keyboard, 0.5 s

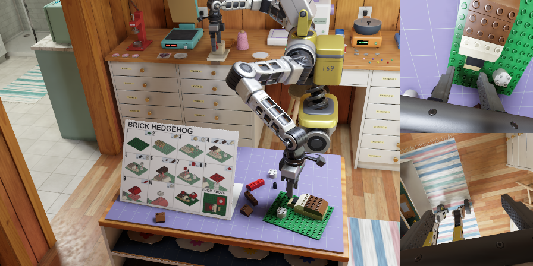R 25 790 2050, 0 100 0, 25 0 97, 110. L 240 946 1063, 0 100 0, -50 0 -87, 38. Base. Camera 1019, -4 55 84, 100 8 0

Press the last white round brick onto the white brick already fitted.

L> a33 r1 w115 q8 z3
